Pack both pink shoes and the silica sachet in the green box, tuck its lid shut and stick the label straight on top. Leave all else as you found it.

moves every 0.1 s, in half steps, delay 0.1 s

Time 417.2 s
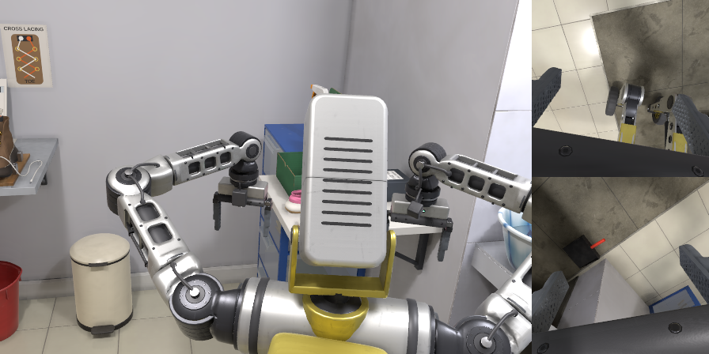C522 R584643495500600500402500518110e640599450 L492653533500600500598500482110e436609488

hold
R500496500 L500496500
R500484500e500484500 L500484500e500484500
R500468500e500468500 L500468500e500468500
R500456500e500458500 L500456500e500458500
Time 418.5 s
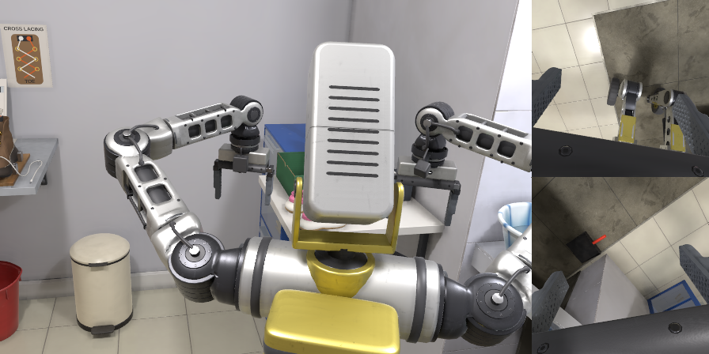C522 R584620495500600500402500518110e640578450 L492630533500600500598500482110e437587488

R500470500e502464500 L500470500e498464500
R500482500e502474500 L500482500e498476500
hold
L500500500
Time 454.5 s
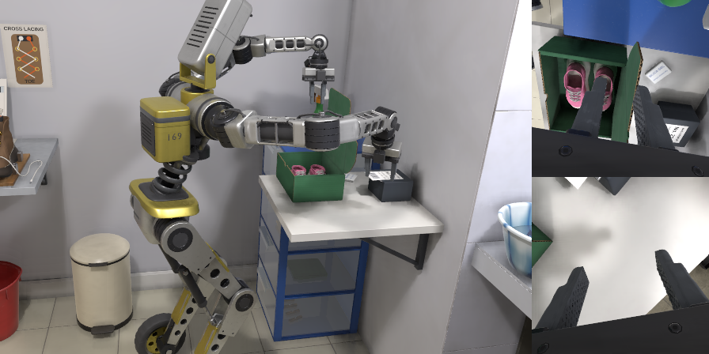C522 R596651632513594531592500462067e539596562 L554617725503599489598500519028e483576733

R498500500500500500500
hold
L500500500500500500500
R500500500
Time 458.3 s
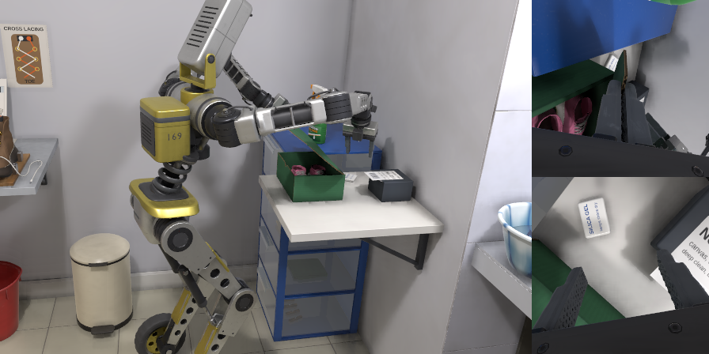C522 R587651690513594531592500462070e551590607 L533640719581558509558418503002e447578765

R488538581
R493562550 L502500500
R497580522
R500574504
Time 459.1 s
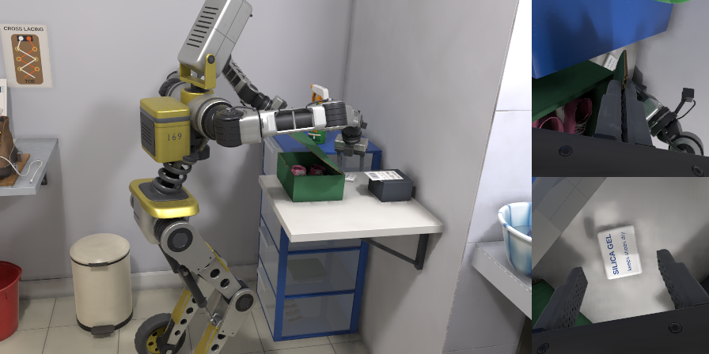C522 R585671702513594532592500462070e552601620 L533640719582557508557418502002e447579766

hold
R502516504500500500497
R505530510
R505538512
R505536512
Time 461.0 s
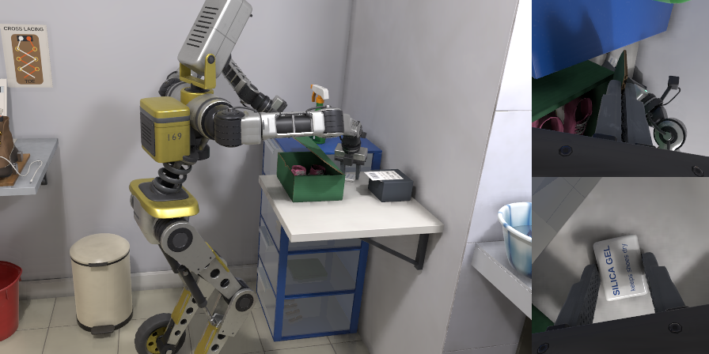C522 R587681705513594532592500462042e551607625 L533640719582557508557418502002e447579766

R500486498
R498460492500500500493
R495428486500500500504e503452476
R493406484e498438470
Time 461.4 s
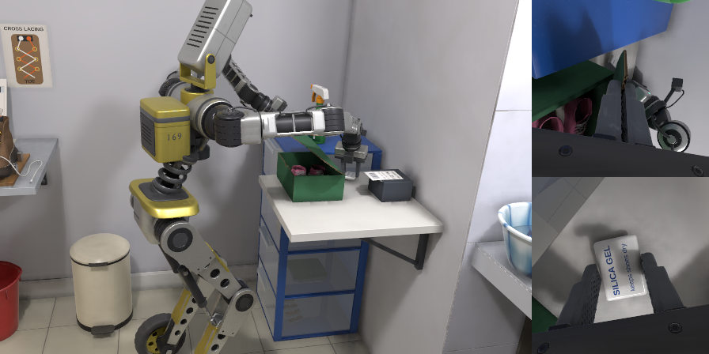C522 R586675704513594532592500462041e552602622 L533640719582557508557418502002e447579766

R495400478
R500404468
R507426446 L504498500498500504500
R512462415 L510490501497500512500
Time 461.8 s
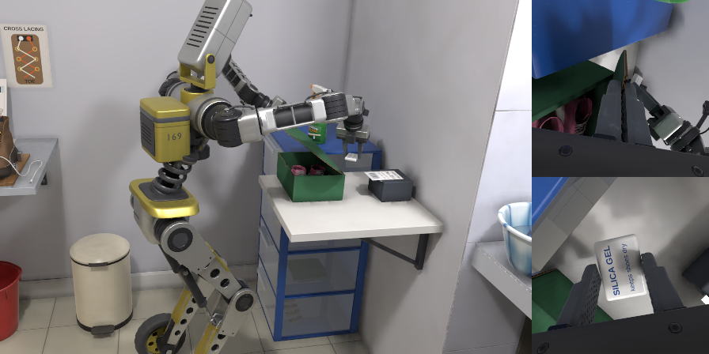C522 R586654698513594532592500462041e551591613 L533640719581557508557418502002e447579766

R515488395 L516484505495498520500
R517498391 L520478505493496528500
R517500391 L524476507492496532500
R517502391e481504409 L528476509492496532500
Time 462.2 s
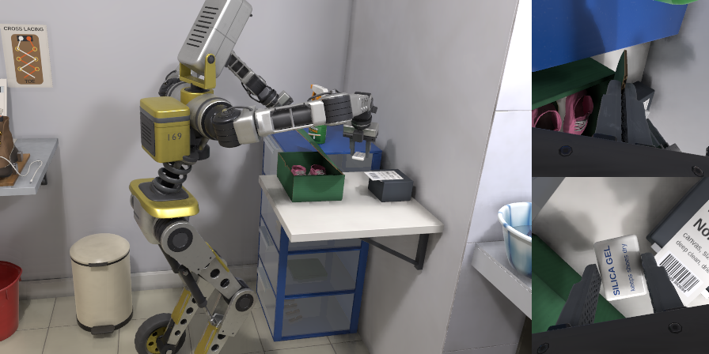C522 R589651676513594532592500462041e550591591 L537636720570572505571430507002e448569760

R515502391 L528478509492494532500
R515500393 L530480506492494532500e541490472
R515500391 L530482506494496532500
R515500393 L532484506494496532500
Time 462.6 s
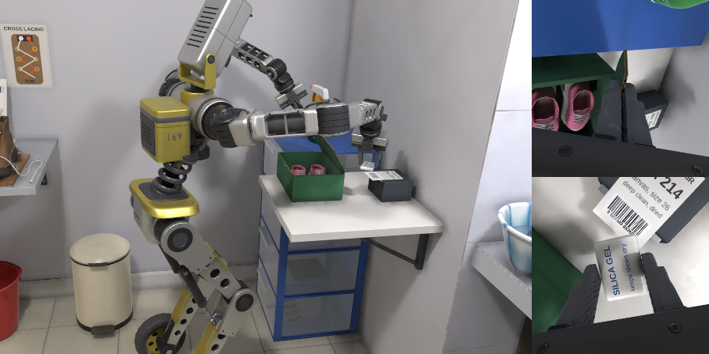C522 R593651652513594532592500462041e544593572 L543631722549587501587452514002e456567754

R513500405 L532486508492494534500
R512500425 L534488508492494534500
R508500452 L534490508494496532500
R503500480 L534492508494496532500
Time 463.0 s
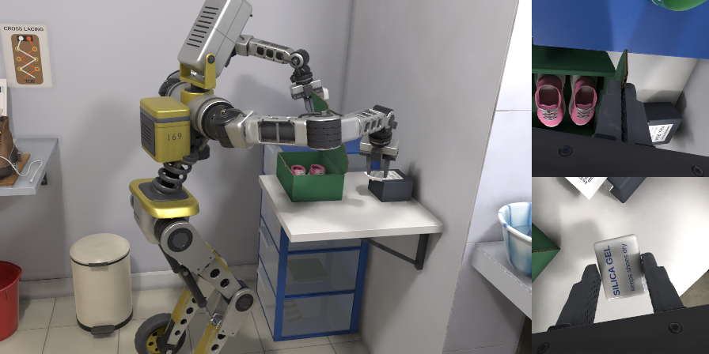C522 R595651633513594532592500462041e539597562 L550629723524597496596478519002e471572747

L532496506493496528500
L526498505495496522500
L514498501497496514500
hold
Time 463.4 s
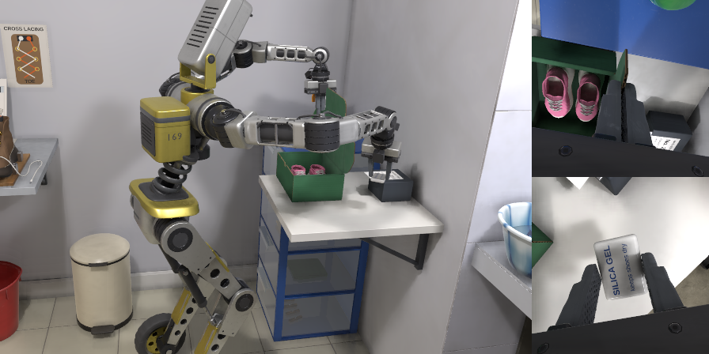C522 R595651632513594531592500462041e539597562 L556628724504600491598498522002e483579736

hold
L500498502500500500500
hold
hold
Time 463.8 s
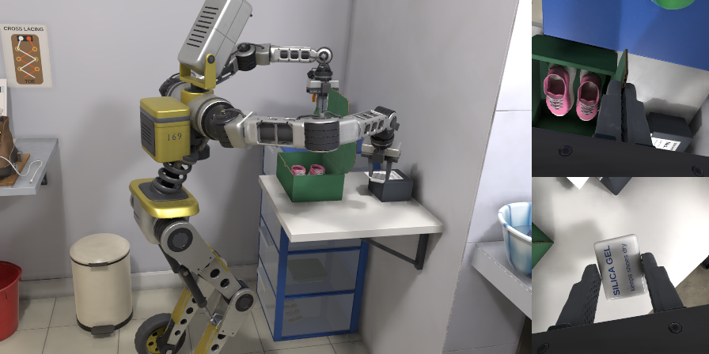C522 R595651632513594531592500462041e539597562 L557628724503600491598499522002e483579736

L500500502
R500500498 L498500506 B499500498
R500500494 L498498508500498500500 B498500495
R497500490500502500500 L500498508 B497500492
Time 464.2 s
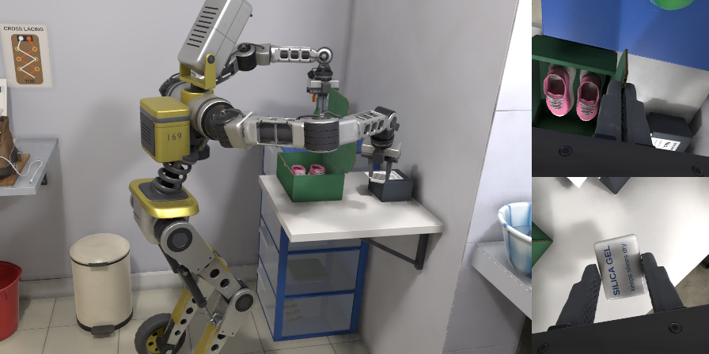C522 R595651630513594531592500461041e538597560 L557628724503600491598499522002e483579736

R497500488 L501498510500498500500 B497500490
R499500486500502500500 L499500514500498502500 B496500488
R499500488500502500500 L499500518500496502500 B495500485
R497500490500502500500 L497500522500496500500 B494500483
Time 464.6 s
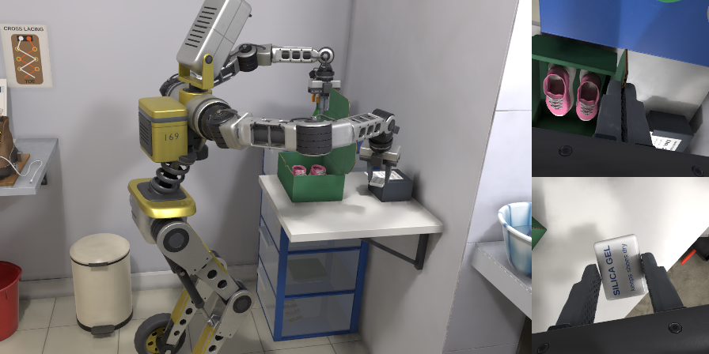C522 R592651621515594531590500456041e532598554 L558628723503600491598499520002e485580734

R497500490500502500500 L495500526500494500500 B494500482
R497500490500502500500 L494500532500494500500 B494500481
R498500492 L494500534500494502500 B493500479
R498500492500502500500 L492500536500492502500 B493500478
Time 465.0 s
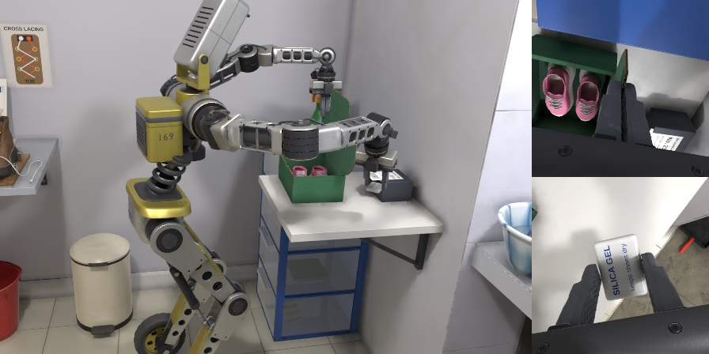C522 R587651609517594529586500450041e522599546 L559628721503600491598499519002e486580733

R498498494 L490500537500492500500 B492500477
R500498496 L490500541500492500500 B492501477
L490500543500492502500 B492501477
L490498545500490502500 B493500477
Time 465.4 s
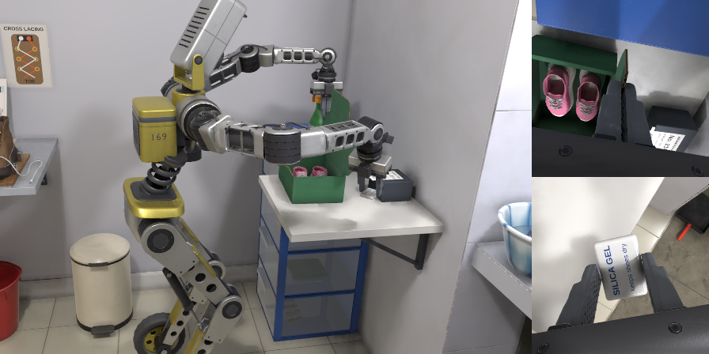C522 R581651596519594528582500443041e511599539 L559628720503600491598499518002e486580733

L490500543500490500500 B493500478
L488500541500492500500e485492521 B493500479
R500500502 L488500543500492500500 B493500480
R502500504 L488498541500492502500 B494500481
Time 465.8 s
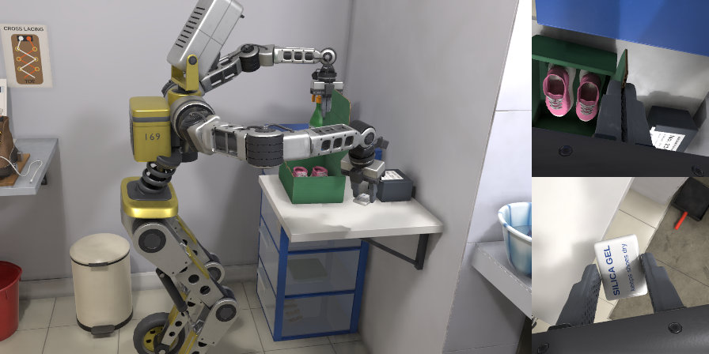C522 R575651585521594527578500438041e501599533 L559628720503600491598498518002e486579733

R502502506 L490498539500492502500 B494500482
R502500506500498500500 L490498537500492500500 B495500484
R502500506 L488498533500492500500 B495500486
R503500510500498500500 L490498531500494500500 B496500489
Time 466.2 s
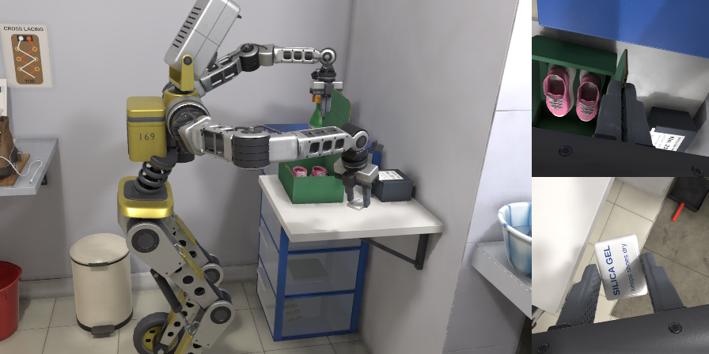C522 R570651579522594526576500435041e495599530 L559628721503600491598499519002e486579734

R505500512 L489500527500494500500 B497500491
R505500512500498500500 L491500522 B498500494
R505500512 L493498518500496500500 B499500496
R505500512500498500500e508490508 L493498514
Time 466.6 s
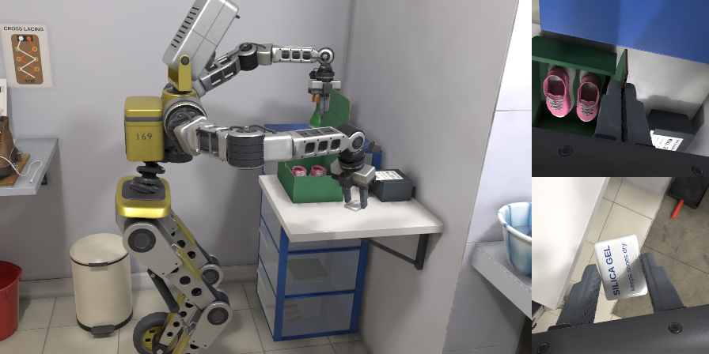C522 R569651578522594526575500434041e493598529 L558628723503600491598498521002e484579736

R505500510500498500500 L495498510
R504500508500498500500 L494500508500498500500
R502500504500498500500
hold
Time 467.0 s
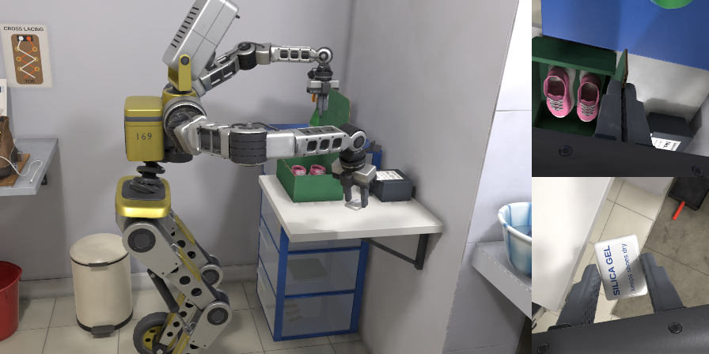C522 R570651580522594526576500435041e494597531 L557628724504600491598498522002e483578738

hold
R493498526500498500500 L500500500
R485496557
R478494585500496500500
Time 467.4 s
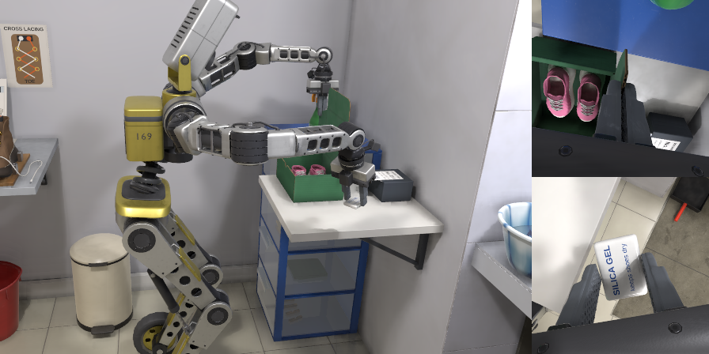C522 R568651586522594526577500436041e496596532 L557628724504600492598498522002e483578738

R473494599500496500500
R471494606500496500500e534476536
R471494608500494500500e536474542
R471494608502494500500e539474550
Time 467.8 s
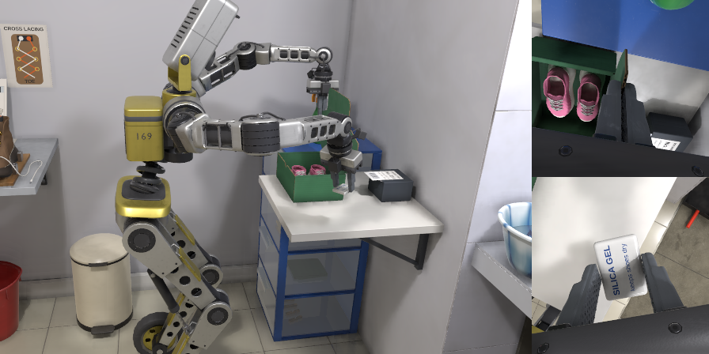C522 R562649608521594526579500439041e503591540 L557628724504600492598498522002e483578738

R471496608502494500500
R471494608500490500500
R471496604500482500500
R474496587502474500500
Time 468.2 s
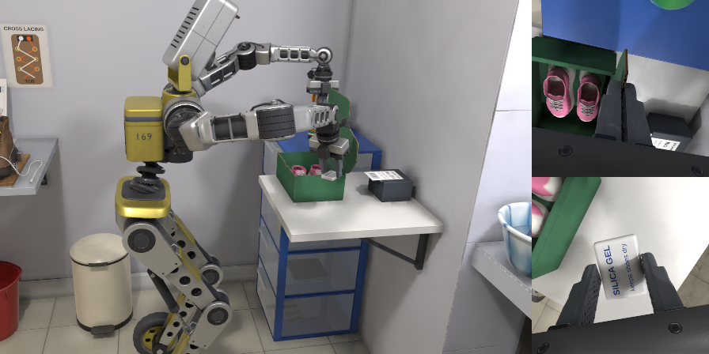C522 R555648632519594528584500446041e512587553 L557628724504600492598498522002e483578738

R477498565502466500500
R482498547502462500500
R486498533500462500500
R487498525500462500500e509504516
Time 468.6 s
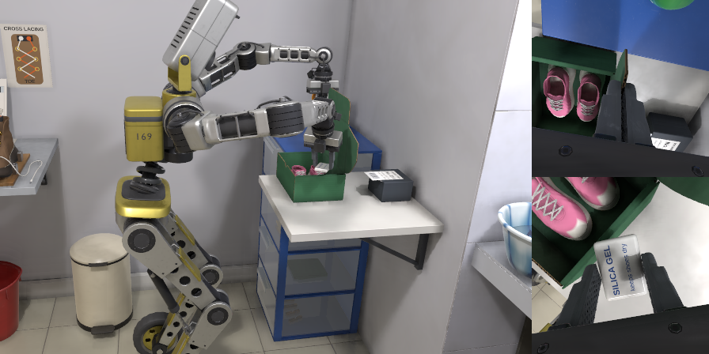C522 R551648643510594532595500470041e516588560 L557628724504600492598498522002e483578738

R489500521500462500500e509502518
R489502521500462500500
R489502525500462500500
R492502532500462500500
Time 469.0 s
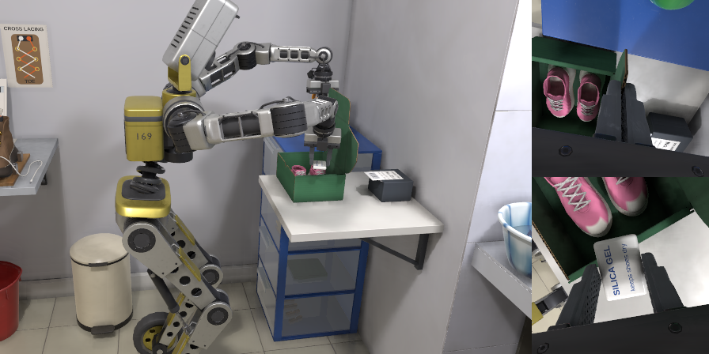C522 R549648648500594534600500499041e518589564 L557628724504600492598498522002e483578738

R492502544500464500500
R497506568500472500500
R504508586500480500500
R506508582
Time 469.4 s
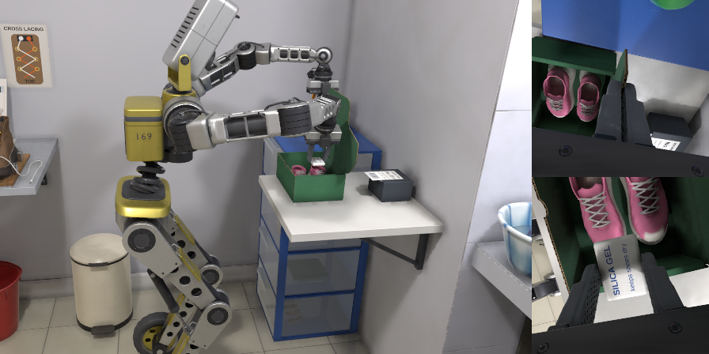C522 R548649662492594533598501521041e523592578 L557628724504600492598498522002e483578738

R505506562502498498500
R504504534
hold
hold
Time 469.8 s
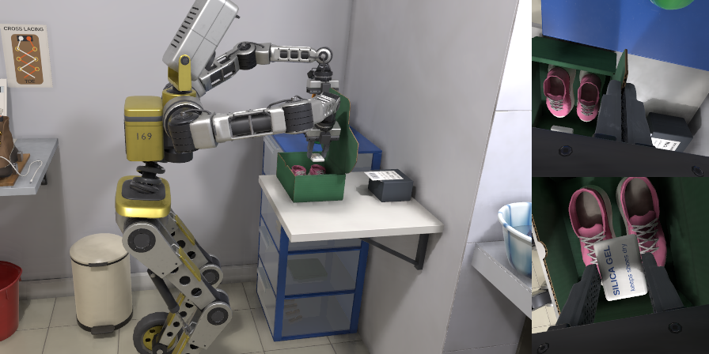C522 R549650671493594534597499522041e524593586 L557628724504600492598498522002e483578738

hold
R502518496
R504538494
R505554490500498502500
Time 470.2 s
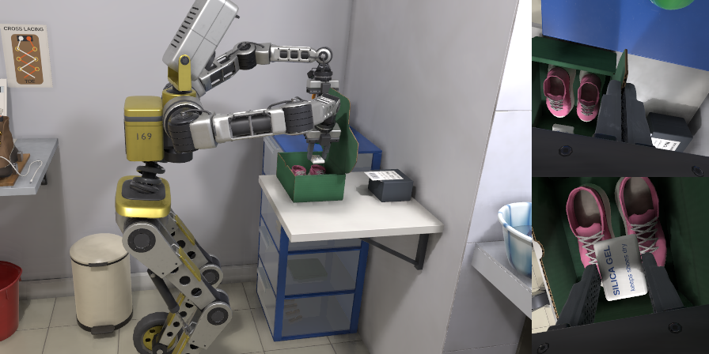C522 R549654670493594534597500522041e524595586 L557628724504600492598498522002e483578738

R505558490
R504552492
R500540496e502512502
R500528498
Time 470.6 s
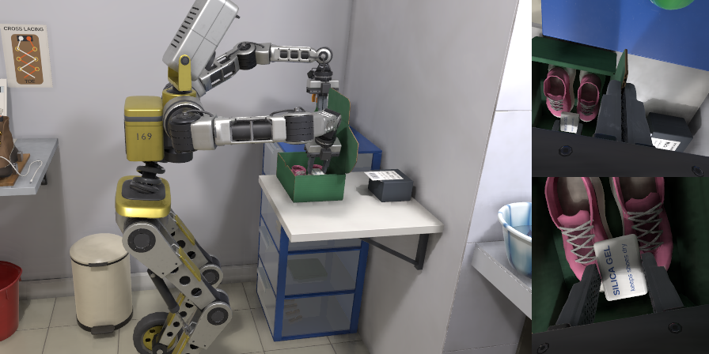C522 R550665668492594534597500523041e525601585 L557628724504600492598498522002e483578738

R500520500500498498516
R500512500
R500504500500500500500
R500500500
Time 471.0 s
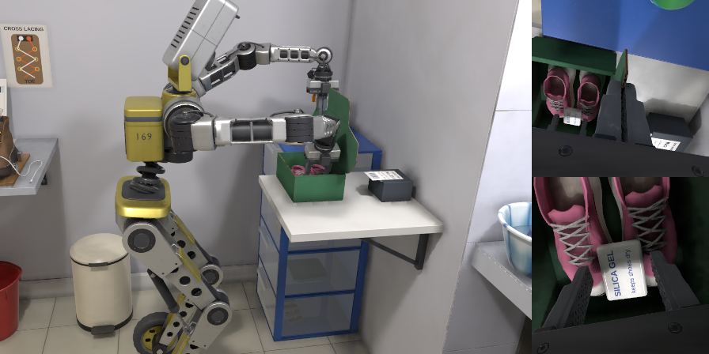C522 R550668668492594534597500524057e525602586 L557628724504600492598498522002e483578738

hold
hold
R502476492
R503448482
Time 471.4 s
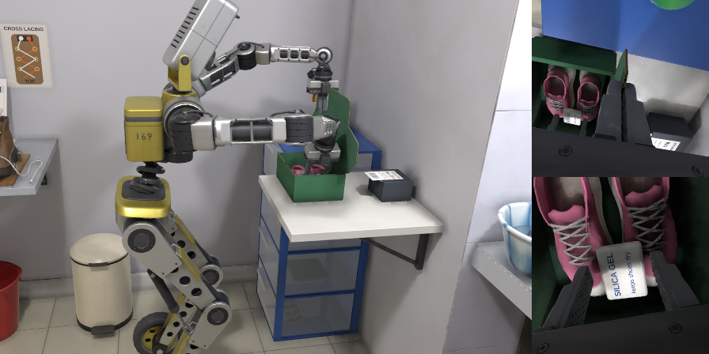C522 R550666668492594533597500524057e525601585 L557628724504600492598498522002e483578738

R500428470
R496420460502500502500
R489416450506500502500
R487416443508500502493
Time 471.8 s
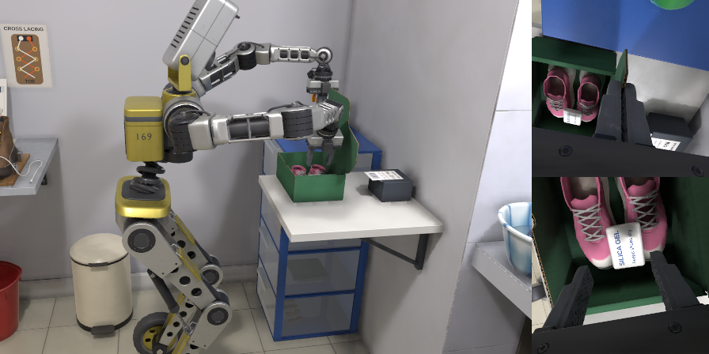C522 R549649659492593536597499523057e522593575 L557628724504600492598498522002e483578738

R499422438508500502500
R517426435506500502492
R537434434506500502500e482484463
R551440433508500502490e487488473
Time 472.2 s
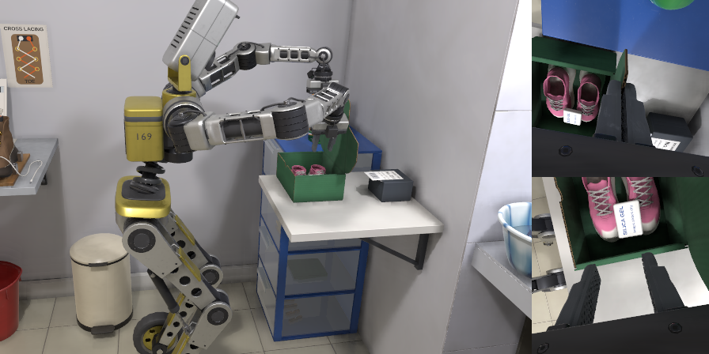C522 R553633645491591541597499523042e518589563 L557628724504600492598498522002e483578738

R557446433508498502500
R563450437506498502494
R574462454506500502500
R579478476506500502500
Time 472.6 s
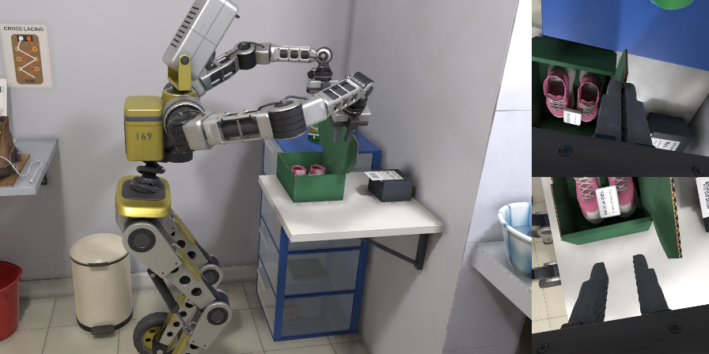C522 R567622632490588546597499524026e517589563 L557628724504600492598498522002e483578738

R570498498504500502500
R553510515504500500500
R529510515
hold
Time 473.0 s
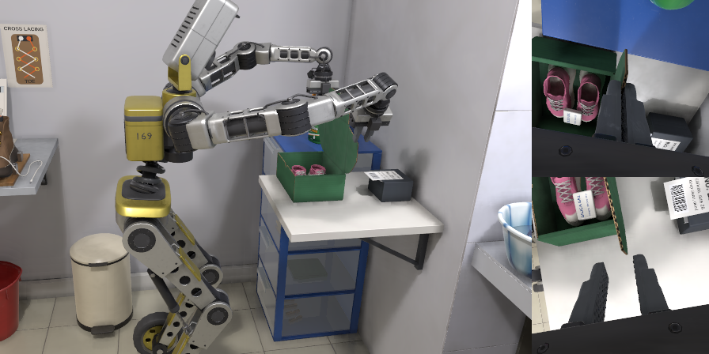C522 R578622633489586549597499524026e521590574 L557628724504600492598498522002e483578738

hold
hold
R497512514500502500500
R493524526
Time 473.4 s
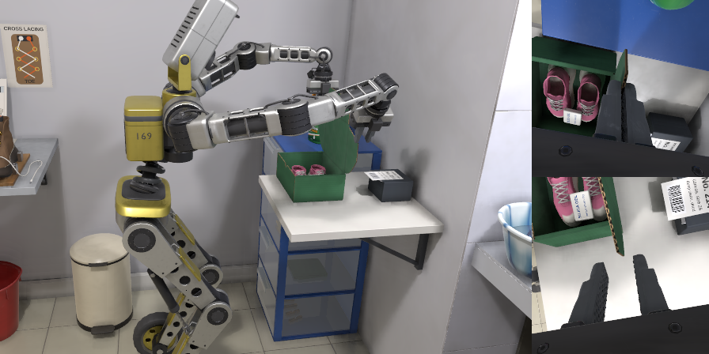C522 R578623634490587549597498523026e521591574 L557628724504600492598498522002e483578738

R492534530500502502500
R493534526
R495528518
R497520512
